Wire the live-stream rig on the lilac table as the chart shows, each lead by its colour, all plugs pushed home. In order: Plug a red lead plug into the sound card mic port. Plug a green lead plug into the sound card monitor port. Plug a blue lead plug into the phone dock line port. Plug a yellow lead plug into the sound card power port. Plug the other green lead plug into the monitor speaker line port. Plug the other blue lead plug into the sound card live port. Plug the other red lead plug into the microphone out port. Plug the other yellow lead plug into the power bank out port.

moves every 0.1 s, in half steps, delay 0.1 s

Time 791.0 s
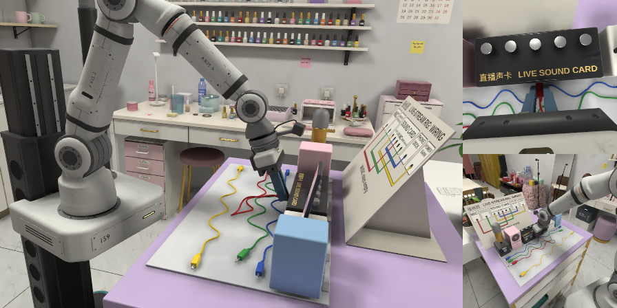C519 R535588441538592489474500404013e440481462

R500500500
hold
hold
hold
R500500500500500500519
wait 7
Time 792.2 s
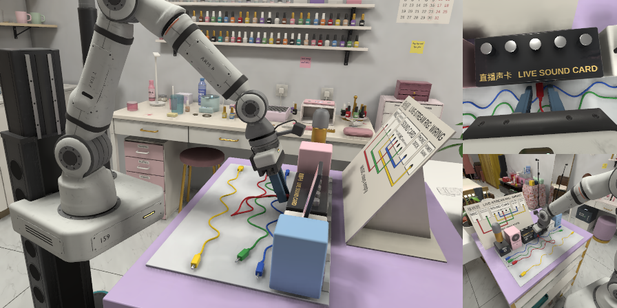C519 R535588441538592489474500404032e440481462

hold
R491488501500502500500
R479472504500506500500
R464462492500512500500
R452460474500518500500
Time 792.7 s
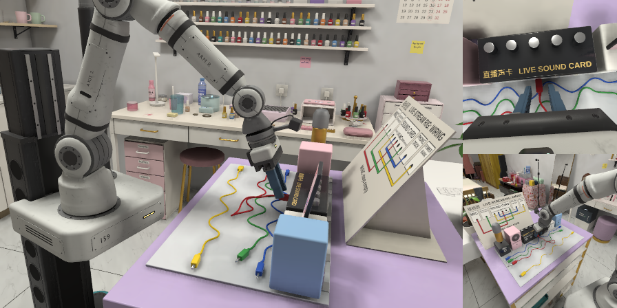C519 R532585441538592488471500404032e437479463

R454470463500536500500
R466484462498554501500
R476494459498564501500
R476496451498566501500
R471498445500566500500
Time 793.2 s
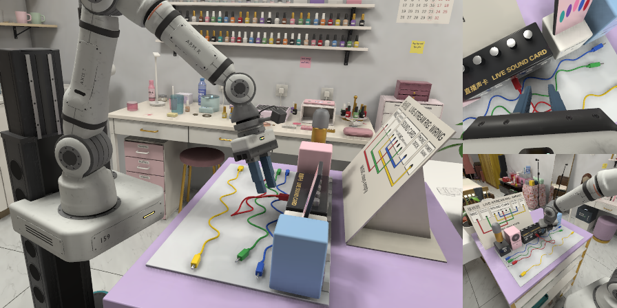C519 R523579431530592473434500425032e429477464

R470500443499566498500
R472502442497566499500
R472502446498566501500
R476504451498566501500
R476508456498566501500
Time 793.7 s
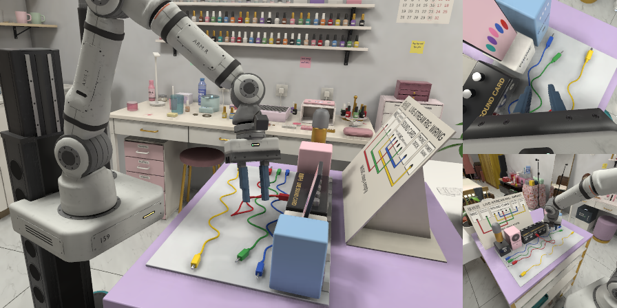C519 R515580416509592461403500477032e434478461

R479516445500558500500
R480528429500548500500
R486534430500536500500
R493532449498528501500
R497518473497518499500
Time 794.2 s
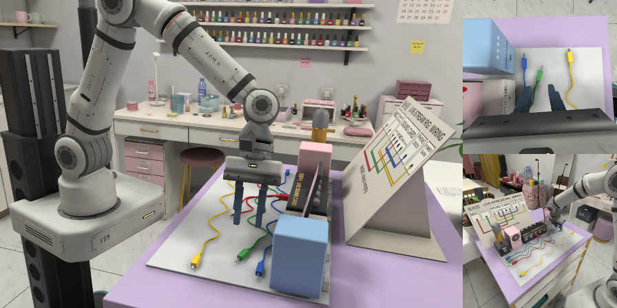C519 R511586400491592462402499522032e444483453

hold
R500500500
hold
hold
R500498500
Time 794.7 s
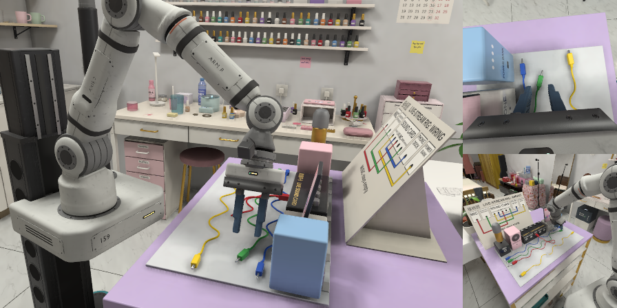C519 R511588398489591461404500527032e446485451

hold
R500496500
hold
hold
hold
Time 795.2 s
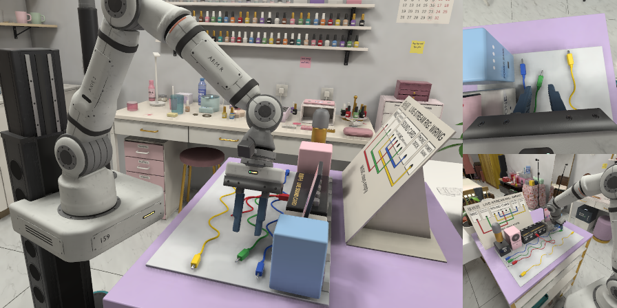C519 R511587398489591461404500527032e446485451

R497520492
R495538484
R495544482
R496536486
R496520493
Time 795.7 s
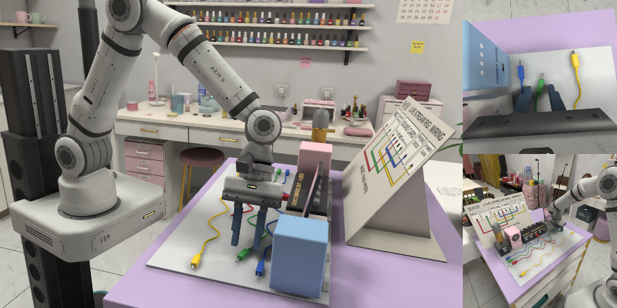C519 R510595395489591461404500527032e450487448

hold
R500500500
hold
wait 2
R500498500500500500468
hold
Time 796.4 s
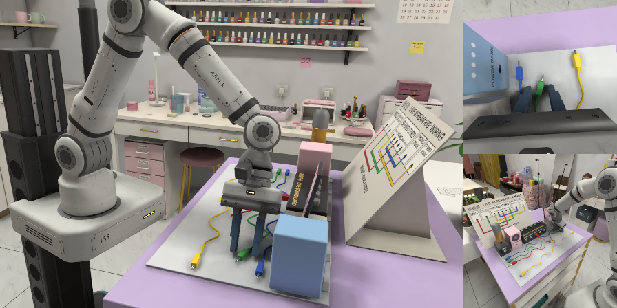C519 R510596394489591461404500527032e450487448

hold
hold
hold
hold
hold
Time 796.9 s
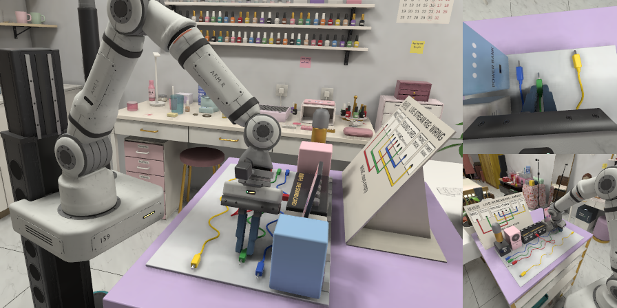C519 R510596394489591461404500527011e450487448

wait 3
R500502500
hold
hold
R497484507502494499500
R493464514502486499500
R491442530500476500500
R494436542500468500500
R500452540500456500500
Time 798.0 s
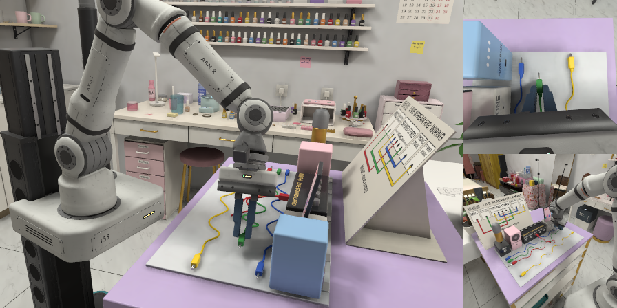C519 R509587399494592460401500514012e444484452

R505474533501444502500
R511490528501438502500
R512494530502436499500
R511496536502436499500
R512498537500438500500
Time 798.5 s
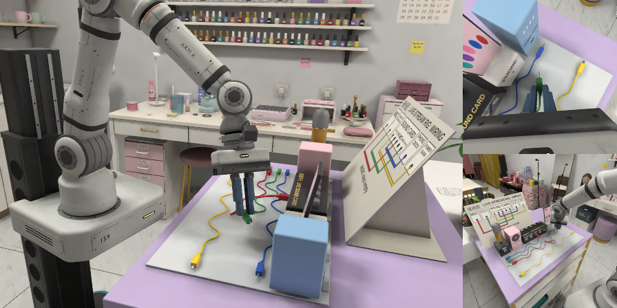C519 R511582408515592463408500462011e432478458

R514502536500438500500
R515504533502438499500
R515504531502436499500
R517506530500438500500
R528512532500446500500
